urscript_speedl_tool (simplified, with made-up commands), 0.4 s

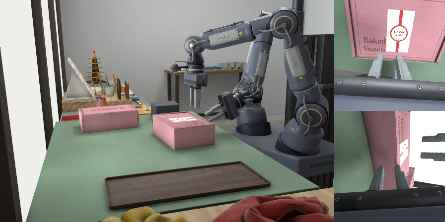R 167 300 1276, -86 39 -32, -37 -92 -13, 22. L 104 236 1220, 0 100 0, -34 0 94, 27. Base. Camera 377, 0 21 98, 100 2 0

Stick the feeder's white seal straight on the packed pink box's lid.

right: speedl(in_tool([-0.052, 0.079, -0.062, 0.37, 0.00, 0.00]), a=5)
right: rq_move(115)
left: speedl(in_tool([-0.030, -0.182, -0.091, 0.00, 0.00, 0.00]), a=5)
left: rq_move(113)
set_base([0.000, 0.000, 0.000])
